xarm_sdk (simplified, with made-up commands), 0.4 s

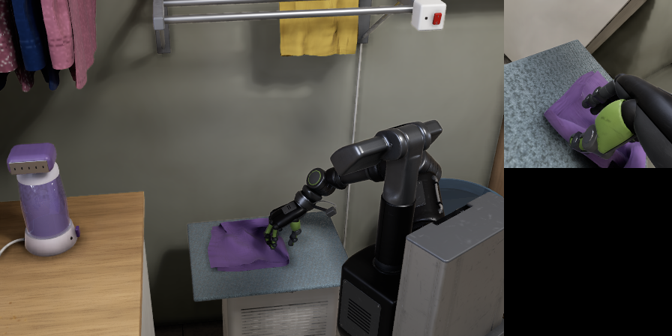R 535 -122 67, 3 7 -100, 37 92 7, 41, tips 16 21 114, 25 78 114, 7 80 115, -12 46 64, -26 44 58. Camera -578 814 1149, 70 -52 -50, -60 -80 -1
arm.set_servo_cartesian([535.2, -121.8, 67.2, 176.0, -0.1, 157.9])
arm.set_gripper_position(421)
arm.move_thumb(16.2, 21.1, 113.6)
arm.move_index(25.2, 77.6, 113.9)
arm.move_middle(7.0, 79.7, 114.5)
arm.move_ring(-11.7, 46.2, 63.7)
arm.move_little(-26.0, 44.2, 58.3)

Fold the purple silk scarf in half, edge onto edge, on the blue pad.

arm.set_servo_cartesian([534.9, -122.5, 42.5, 176.0, 0.0, 157.9])
arm.set_gripper_position(422)
arm.move_thumb(16.3, 21.3, 113.6)
arm.move_index(25.4, 79.7, 113.9)
arm.move_ring(-11.7, 46.3, 63.1)
arm.move_little(-25.9, 44.2, 58.4)
